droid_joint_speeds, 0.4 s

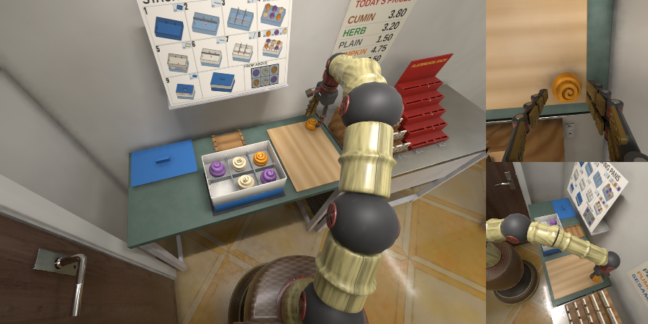R joints 14 39 17 57 2 63 60, 781 -176 76, 7 2 -100, 96 25 7, 69. Torso joints 60. Base. Camera 51 187 771, 57 -2 -82, -3 -100 0

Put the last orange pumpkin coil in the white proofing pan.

[-0.01, 0.01, 0.04, 0.02, -0.02, -0.09, 0.01, 0.48, 0.000, 0.000, 0.000, 0.000]
